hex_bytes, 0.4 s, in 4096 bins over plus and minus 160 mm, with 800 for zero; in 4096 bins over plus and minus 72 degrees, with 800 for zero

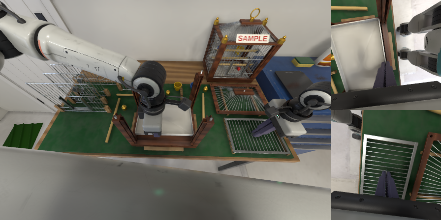R 404 502 201, 0 100 0, 3 0 100, 3. L -32 439 177, 0 100 -7, -3 -7 -100, 2. Base. Head 7 57. Camera 1347, 0 84 54, 100 0 0

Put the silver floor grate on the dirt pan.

800800800800800800FFF7FB7DF9E67F17F9802FF3800800800800800
